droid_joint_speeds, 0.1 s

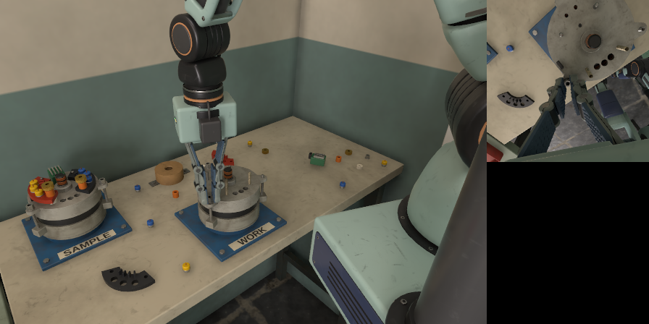R joints -53 25 -15 124 12 32 30, 329 253 125, 0 0 -100, -1 -100 0, 10. Torso joints 377. Base. Camera -203 349 513, 82 -25 -52, -29 -96 0

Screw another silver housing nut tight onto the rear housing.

[-0.61, 0.10, -0.71, 0.01, 0.58, 0.08, 1.64, 1.00, 0.000, 0.000, 0.000, 0.00]
